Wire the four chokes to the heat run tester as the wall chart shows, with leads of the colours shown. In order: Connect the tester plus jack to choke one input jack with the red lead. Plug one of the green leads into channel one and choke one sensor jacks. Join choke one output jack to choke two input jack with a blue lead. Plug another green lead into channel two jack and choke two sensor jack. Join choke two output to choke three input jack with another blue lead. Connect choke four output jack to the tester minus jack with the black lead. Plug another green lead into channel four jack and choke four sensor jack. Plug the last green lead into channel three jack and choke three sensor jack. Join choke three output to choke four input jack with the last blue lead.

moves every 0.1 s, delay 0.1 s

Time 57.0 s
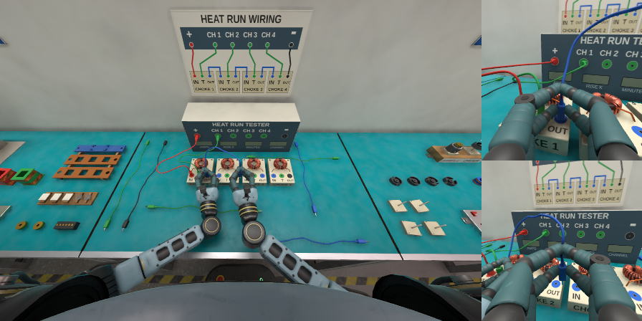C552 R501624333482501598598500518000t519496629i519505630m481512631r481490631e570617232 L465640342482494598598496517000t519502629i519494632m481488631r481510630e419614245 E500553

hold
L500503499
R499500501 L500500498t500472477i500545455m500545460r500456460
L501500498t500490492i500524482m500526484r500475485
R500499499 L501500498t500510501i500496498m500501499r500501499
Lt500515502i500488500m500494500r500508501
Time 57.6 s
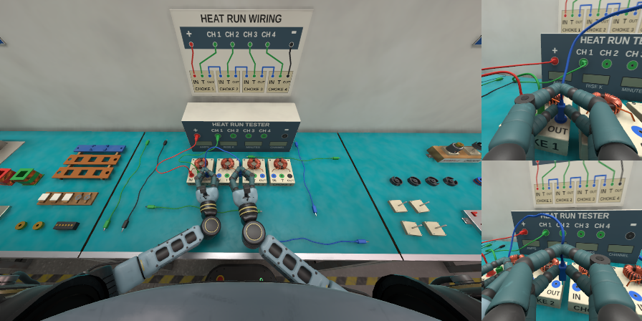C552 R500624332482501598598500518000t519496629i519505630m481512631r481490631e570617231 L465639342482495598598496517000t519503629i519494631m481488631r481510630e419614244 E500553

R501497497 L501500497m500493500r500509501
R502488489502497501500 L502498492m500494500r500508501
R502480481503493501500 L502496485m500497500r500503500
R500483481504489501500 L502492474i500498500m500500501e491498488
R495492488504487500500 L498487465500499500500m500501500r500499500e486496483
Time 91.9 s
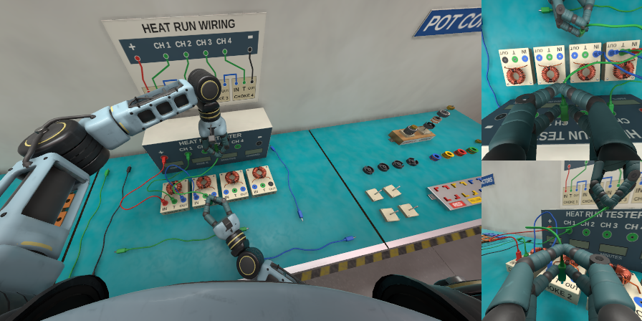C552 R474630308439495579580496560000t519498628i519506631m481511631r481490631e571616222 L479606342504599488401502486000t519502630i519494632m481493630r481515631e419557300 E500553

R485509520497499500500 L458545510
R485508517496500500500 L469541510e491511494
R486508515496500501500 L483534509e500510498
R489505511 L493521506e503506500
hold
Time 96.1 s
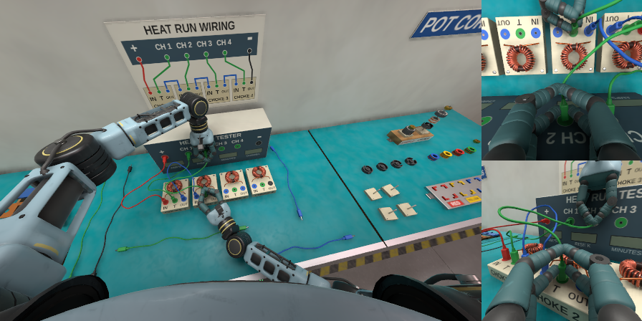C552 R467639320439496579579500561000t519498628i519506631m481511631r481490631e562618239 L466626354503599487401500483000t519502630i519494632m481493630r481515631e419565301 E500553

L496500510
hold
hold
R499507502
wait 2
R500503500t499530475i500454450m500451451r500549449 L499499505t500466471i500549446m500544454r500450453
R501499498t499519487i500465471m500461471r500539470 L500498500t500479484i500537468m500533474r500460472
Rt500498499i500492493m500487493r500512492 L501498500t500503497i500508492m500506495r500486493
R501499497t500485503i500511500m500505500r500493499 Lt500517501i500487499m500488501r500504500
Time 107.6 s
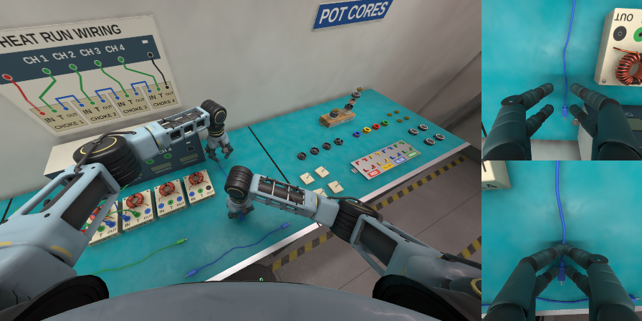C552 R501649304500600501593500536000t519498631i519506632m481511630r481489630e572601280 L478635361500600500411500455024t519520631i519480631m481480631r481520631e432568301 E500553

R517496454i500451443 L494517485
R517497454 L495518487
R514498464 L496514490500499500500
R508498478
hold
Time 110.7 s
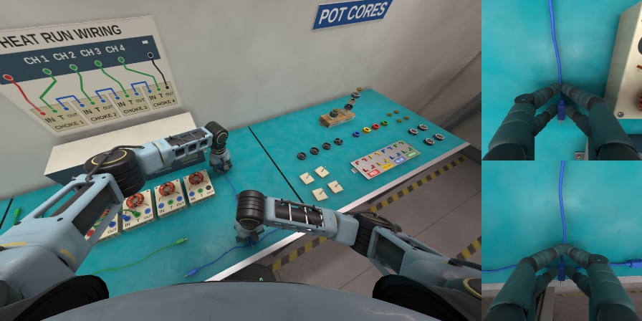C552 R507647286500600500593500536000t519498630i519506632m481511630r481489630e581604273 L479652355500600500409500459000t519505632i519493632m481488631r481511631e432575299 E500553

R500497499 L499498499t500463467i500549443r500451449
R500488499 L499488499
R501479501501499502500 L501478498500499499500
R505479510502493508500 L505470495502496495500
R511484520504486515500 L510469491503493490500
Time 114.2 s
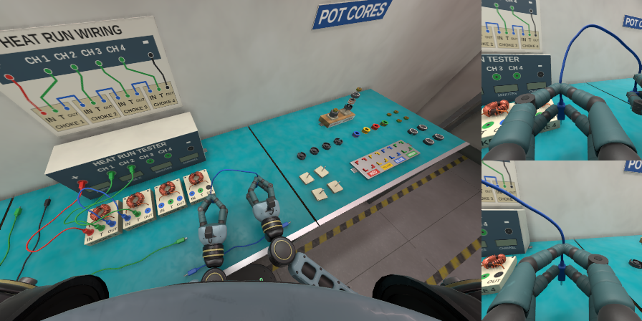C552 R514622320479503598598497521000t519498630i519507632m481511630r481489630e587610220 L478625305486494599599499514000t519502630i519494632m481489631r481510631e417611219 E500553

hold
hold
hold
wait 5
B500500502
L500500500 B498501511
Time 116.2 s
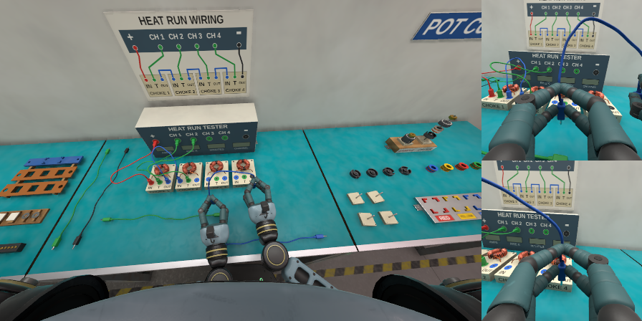C552 R513621319482501598598494518000t519498630i519507632m481511630r481489630e584612219 L478625304482496598598496518000t519502630i519494632m481489631r481510631e421612217 E500553

B496502519
hold
hold
hold
hold
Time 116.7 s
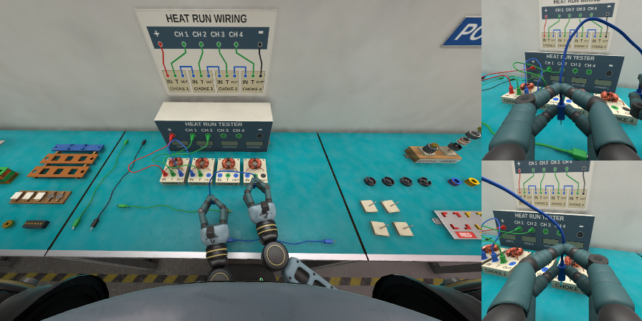C552 R513621318482501598598494518000t519498630i519507632m481511630r481489630e584612219 L478625304482496598598497518000t519502630i519494632m481489631r481510631e421612217 E500553

hold
hold
hold
hold
hold
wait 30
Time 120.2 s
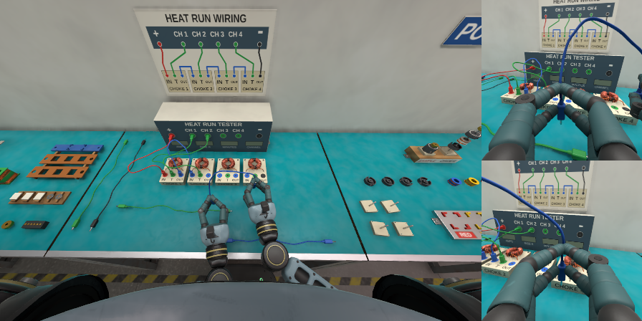C552 R513621318481501598598494519000t519498630i519507632m481511630r481489630e584612219 L478625304482496598598497518000t519502630i519494632m481489631r481510631e421612217 E500553

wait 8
Lt500464469
hold
R498498504 L497503507
R495496512501501500500 L491508520
R492494523501501501500 L484514535500501499500
R490491533502501501500 L478518547499502499500
R491490535502500501500 L476519555
R494490528502500501500 L479518558
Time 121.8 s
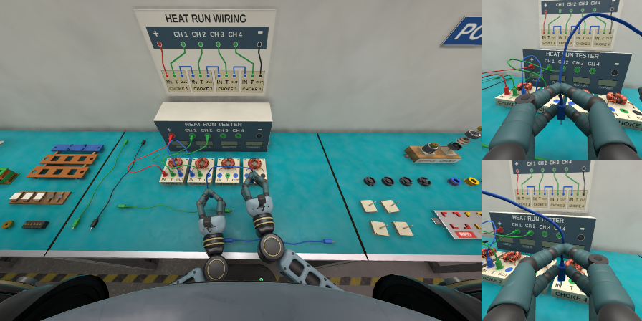C552 R511619325483499598598494517000t519498630i519507632m481511630r481489630e579614222 L474629314483496598598496517000t519502630i519494632m481489631r481510631e419613222 E500553

R494495519 L484513556e503505533
R492502511500501500500 L489506550500500500500e504504531
R485512505499501499500 L492501541
R477521501497500499500 L493499532500500500500
R476522498 L495498521
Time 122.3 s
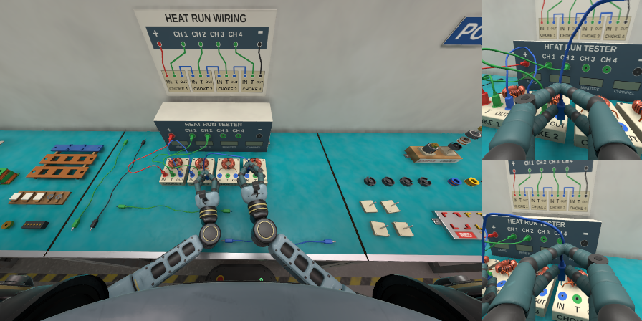C552 R507619333483498599598495517000t519498630i519507632m481511630r481489630e573616228 L467634336483496598598496517000t519502630i519494632m481489631r481510631e420615234 E500553

R483515497498499499500 L497499511
hold
hold
hold
hold
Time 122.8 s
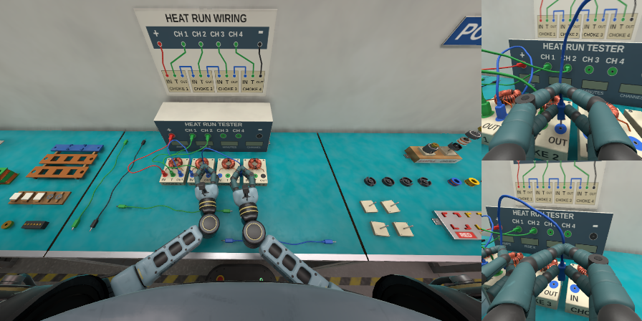C552 R501625333483501599598494517000t519498630i519507632m481511630r481489630e569617229 L466634341483496598598496517000t519502630i519494632m481489631r481510631e421615237 E500553

hold
L500501499500499501500
L500504500500499502500
L501506500
L501507500
L501506500
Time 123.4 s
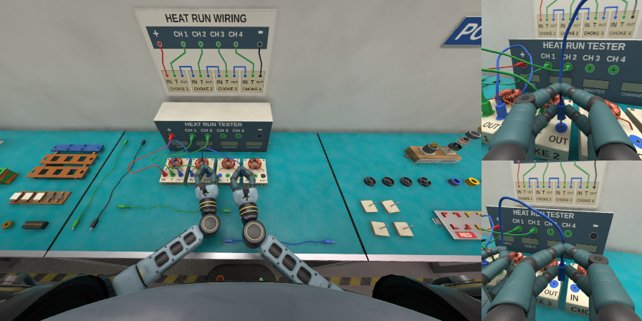C552 R501625333483501598598494517000t519498630i519507632m481511630r481489630e569617229 L466635342482496598598497518000t519502630i519494632m481489631r481510631e422615238 E500553

L500506499
L500506499
L500507499
L500508500
L500508500
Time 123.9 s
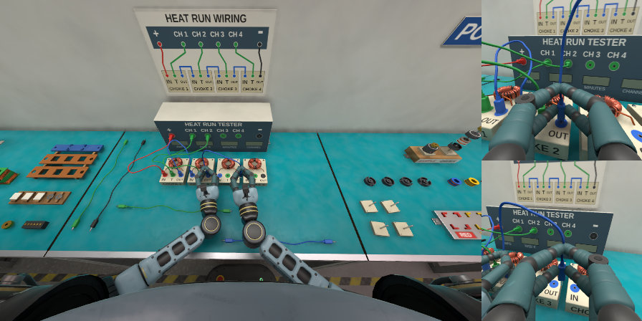C552 R501625333483501598598494517000t519498630i519507632m481511630r481489630e569617230 L466638342482496598598497518000t519502630i519494632m481489631r481510631e423615238 E500553

L500508500
L500509500
L500509501
hold
L500507500
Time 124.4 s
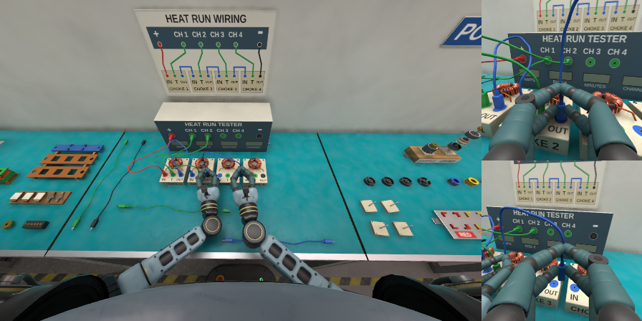C552 R501625333483501598598494517000t519498630i519507632m481511630r481489630e569617230 L466640342482495598598497518000t519502630i519494632m481489631r481510630e424616239 E500553

hold
hold
R500500501 L500503499t499465469i500549444m500549451r500452450
L500500498t499474480i500541462m500541467r500459467
L500499498t500496495i500515489m500518491r500483491
R500499500 Lt500513501i500491499m500496500r500505500
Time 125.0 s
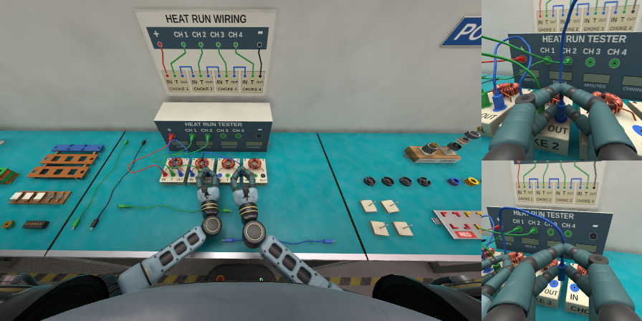C552 R501625333483501598598494517000t519498630i519507632m481511630r481489630e569617230 L466640342482496598598498518000t519503630i519494632m481488631r481510631e423616239 E500553

Lt500515501i500487499m500493500r500508500
R501496498 L501499497t500513502i500485501m500493501r500508501
R502485492502497502500 L502498493t500506501i500492501
R503474486505494503500 L503496486m500499500r500502500
R500478483506490503500 L503493475
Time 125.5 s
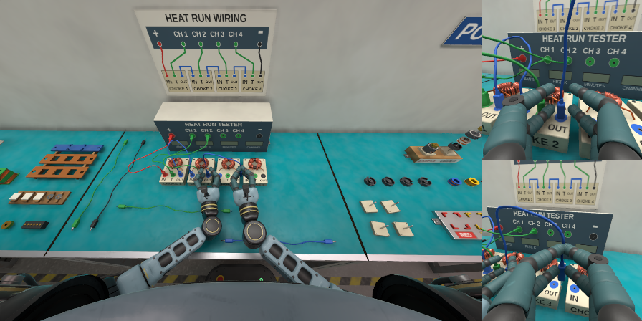C552 R501623332482500598598494518000t519498630i519507632m481511630r481489630e569617229 L466639341482496598598498518021t519518631i519482631m481481631r481518631e423615238 E500553

R495490485505487502500 L500488465500499500500i500501500r500499500e487495480
R486506490503487501500 L484480461500497500500
R477516496501488500500 L467473461500496499500t500501500i500499500m500498500r500501500
R465525508501490499500 L455472469501494499500i500498500
R456530520501491499500 L450475479502492499500
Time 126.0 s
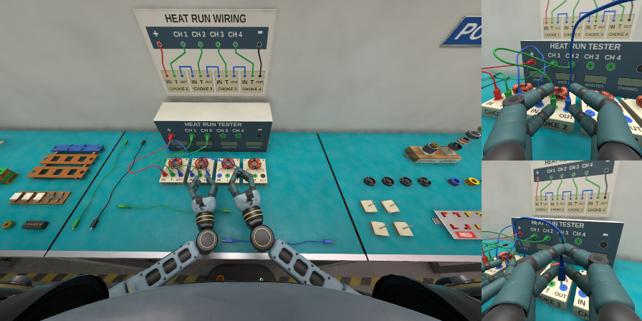C552 R496621327465494594594495535000t519498630i519507632m481511630r481489630e575616232 L460633327480497598598497520022t519519631i519481631m481481631r481519631e412611226 E500553

R458529529499493499500 L448481494502488500500t500501500r500501500
R465525534498495500500 L451486507501485501500
R474520531496496500500 L469489517500484501500
R480515526495498501500 L489492520499485500500
R488509516 L502495515
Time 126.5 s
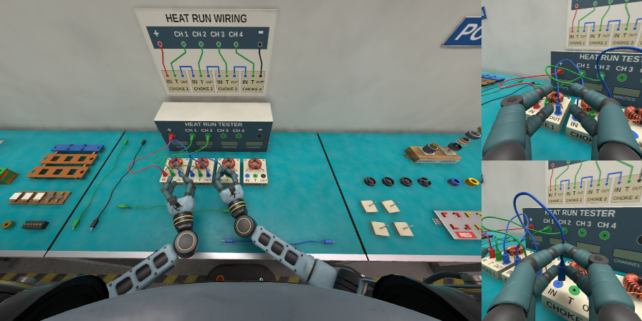C552 R482631338458495591591495542000t519498630i519507632m481511630r481489630e566618244 L443626326465496594594497535024t519520631i519480631m481480631r481520631e408608224 E500553

L504496508500494499500
R499501502 L502498502
hold
hold
hold
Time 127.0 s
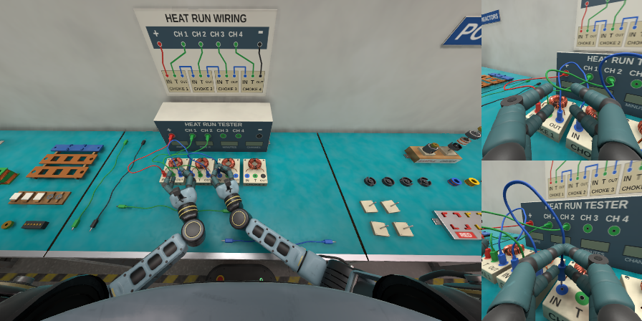C552 R479634342457498590590497543000t519498630i519507632m481511630r481489630e562617248 L443625330457497590590496543024t519520631i519480631m481480631r481520631e415611226 E500553

hold
hold
R501499499
hold
R501499500
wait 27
R502501497501499499500
R502502496
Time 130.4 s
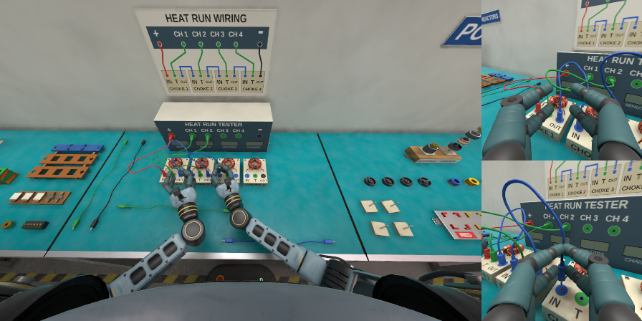C552 R479634342457498590590497543000t519498630i519507632m481511630r481489630e562617248 L443625330457497590590496543024t519520631i519480631m481480631r481520631e414611226 E500553

R502504496
R502505498
R501506499
R501507499
R500507499
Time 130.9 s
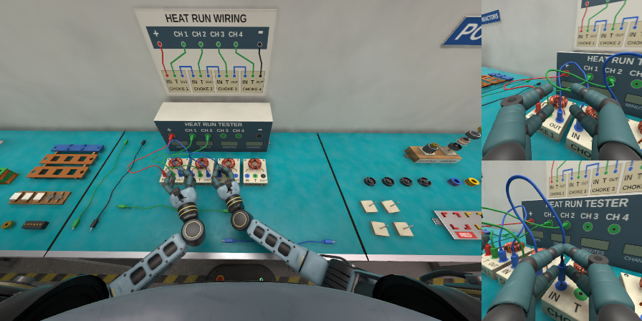C552 R479636342457498590590496543000t519498630i519507632m481511630r481489630e563617248 L443625330457497590590496543024t519520631i519480631m481480631r481520631e414611226 E500553

R500507499
R500507500
R501508500
R501509500
R501510500
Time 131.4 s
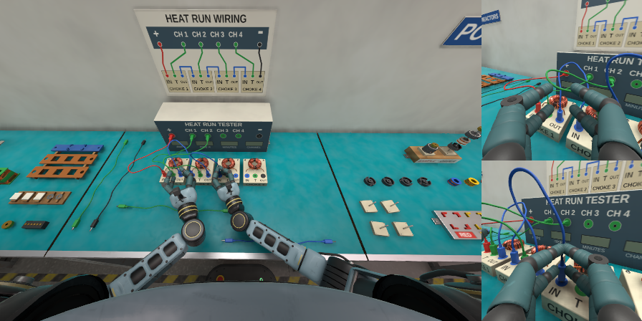C552 R479638342457497590590496543000t519498630i519507632m481511630r481489630e562617250 L443625330457497590590496543024t519520631i519480631m481480631r481520631e414611227 E500553

R500509500
hold
hold
hold
R501503499t500536469i500451444m500453453r500547452
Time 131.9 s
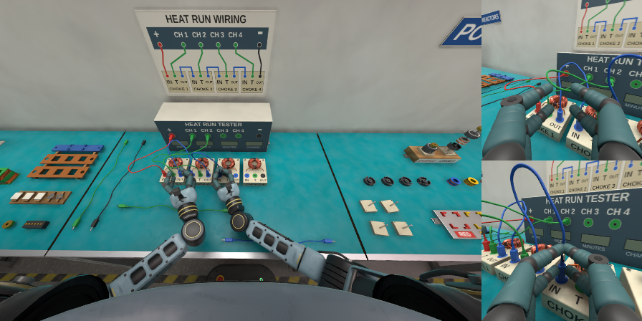C552 R479639342457496590590496543000t519498630i519507632m481511630r481489630e562617251 L443625330457497590590496543024t519520631i519480631m481480631r481520631e414612227 E500553

R501500498t500526479i500458461m500460468r500540467 L499500501
R501499498t500504495i500484488m500483491r500517491e504501499
Rt500486500i500508498m500504500r500495500 L499500500e496499502
R501499497t499484501i500513499m500507501r500492500
R502499496t499485502i500514501m500508501r500492501 L500499499500502501500
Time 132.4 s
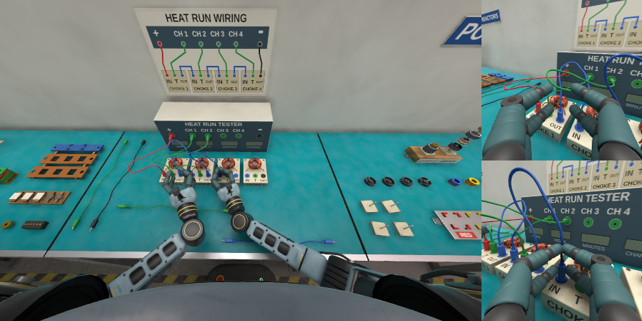C552 R479639341457498590590496543007t519488630i519511630m481514630r481485631e563617250 L442625330457497590590496543024t519520631i519480631m481480631r481520631e414611227 E500553

R504497491t500494501i500508501r500495501 L498499499502509501500
R507495485i500502500m500502500r500499500 L497499498503518501500
R511492476 L499501495504527501500
R515487470499500499500m500499500 L504503492504534501500
R519479470498498497500 L511506488503537500500
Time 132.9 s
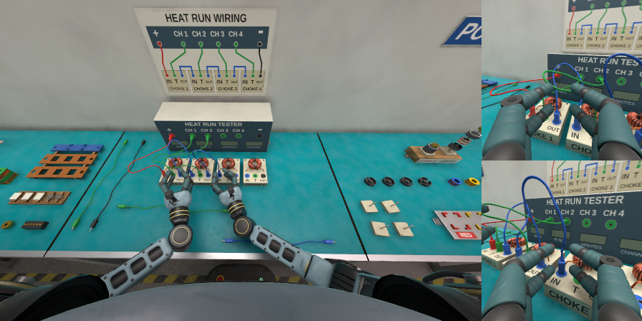C552 R482637336456498590590496543021t519481631i519518631m481519631r481482631e566617246 L442625329477494597597496523024t519520631i519480631m481480631r481520631e405606226 E500553

R524473474497495496500t500498500i500502500m500501500r500498500 L517509484502539499500
R529472483499491494500e538492477 L523512480500539499500
R533474493501487492500t500499500e547488494 L528514478498540500500
R535479504503482491500 L533516478496539501500
R537482514504479489500 L537518479493539503500
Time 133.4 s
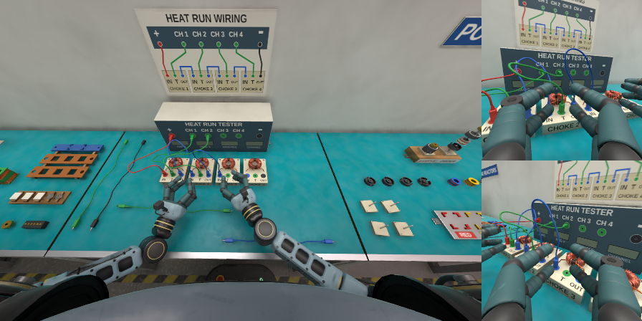C552 R493628328447505585584490553024t519480631i519520631m481520631r481480631e579616235 L452629323531492595595495468024t519520631i519480631m481480631r481520631e388590231 E500553

R541484526505476487500 L542519483491538507500
R547483537505474484500 L545518488489536511500
R553480545503474481500 L544515496488531516500
R559476548502474478500 L542511504487526520500
R563472545499476475500 L539506510486521524500
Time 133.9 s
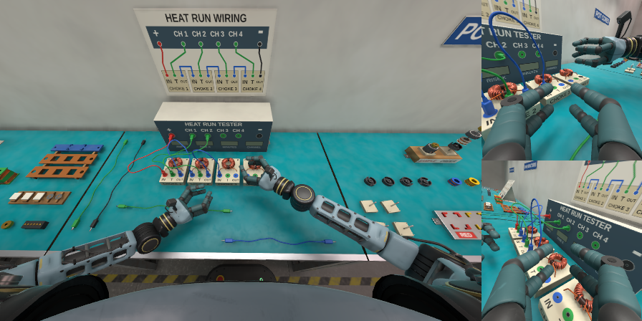C552 R511620342421517559552468579024t519480631i519520631m481520631r481480631e609593258 L472637317575514565566498425024t519520631i519480631m481480631r481520631e383584242 E500553

R565471540497477471500 L536501512486517526500
R563473531495480468500 L532497509485514528500
R561478524493482466500 L527495504485512529500
R558483517492484465500 L521495496484511529500
R555487512491486464500 L517496489483510529500
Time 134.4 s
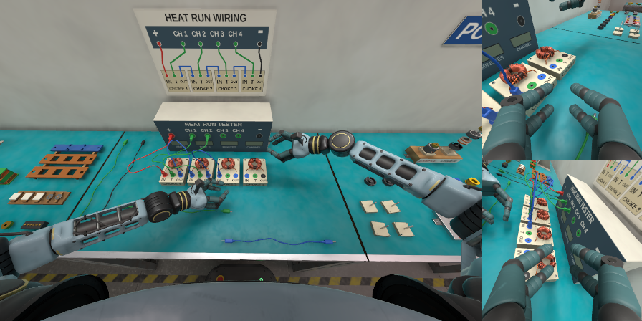C552 R534611354421551534514460591024t519480631i519520631m481520631r481480631e617572269 L483638320574551544551502414024t519520631i519480631m481480631r481520631e385583252 E500553

R552489508491487463500 L512497482482509529500
R550489507491488462500 L508499478481509530500
R548488506492488461500 L504501476481508531500
R545485507492488461500 L503503476480506532500
R541481508492488462500 L503505478481503533500
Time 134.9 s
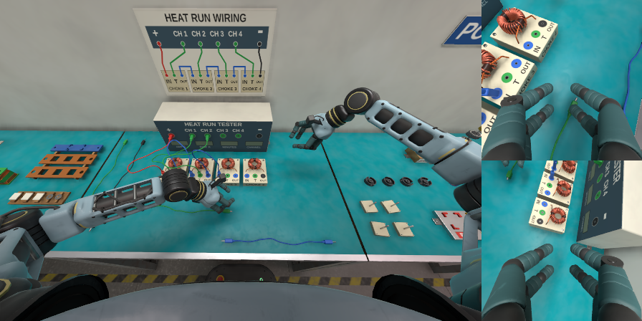C552 R558607357457590512475476594024t519480631i519520631m481520631r481480631e613559280 L487639311544588516539497408024t519520631i519480631m481480631r481520631e394585269 E500553

R537477510493488463500 L504506482484500534500e550508546
R529476511494489467500 L507507487488497533500e554506543
R522477511495490472500 L509506492493495529500
R513484508497494482500 L507504496496495520500
R505491504499497490500
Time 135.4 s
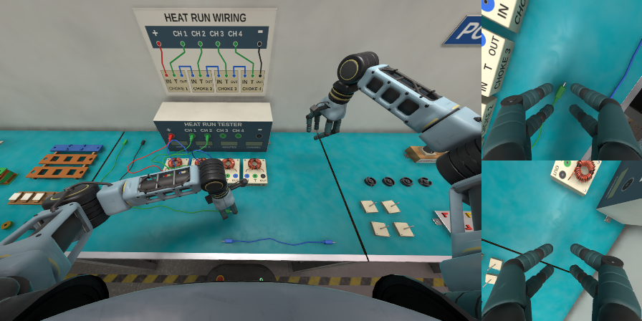C552 R571599360495600501456497590024t519480631i519520631m481520631r481480631e605552289 L489642306506600501543498410024t519520631i519480631m481480631r481520631e410588283 E500553

hold
L500500498500500501500
hold
hold
hold
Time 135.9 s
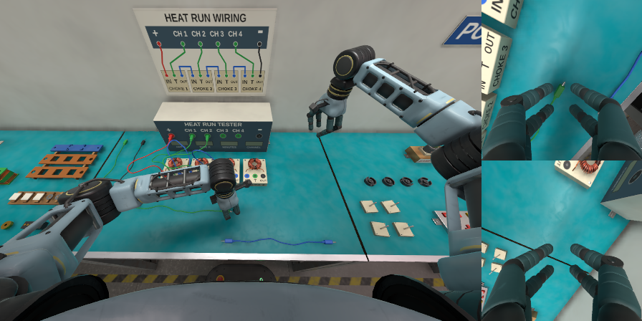C552 R572597361501600501455500589024t519480631i519520631m481520631r481480631e602550291 L489642306500600500545500411024t519520631i519480631m481480631r481520631e415588286 E500553

hold
R498499498
R497499498
hold
hold
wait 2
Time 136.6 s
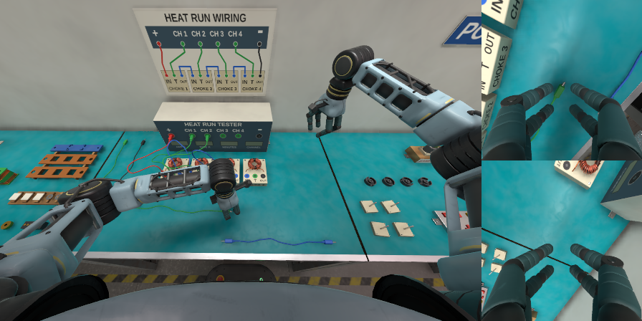C552 R572597361501600501455500589024t519480631i519520631m481520631r481480631e602550291 L489642306500600500545500411024t519520631i519480631m481480631r481520631e415588286 E500553

B501500502
B503502508
B506504518
R498500500 B510506528
B513508537
B515510545
